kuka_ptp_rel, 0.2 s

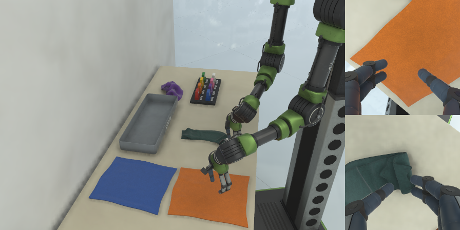R joints -51 -3 79 -37 -103 -55, 323 -36 63, 3 -8 -100, -28 95 -9, 28, tips 0 -23 145, 12 22 146, -12 22 146. L joints 22 2 85 -140 86 -90, 474 303 117, 0 0 -100, 41 -91 0, 52, tips 0 35 145, 12 -34 147, -12 -34 147. Torso joints 828. Base. Camera 718 1218 1080, -7 -83 -55, -99 11 -4

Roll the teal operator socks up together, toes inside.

R: PTP_REL {A1 -2.68, A2 3.56, A3 -7.79, A4 -2.46, A5 -1.81, A6 3.61}
R: GRIP(27.8)
L: GRIP(51.6)
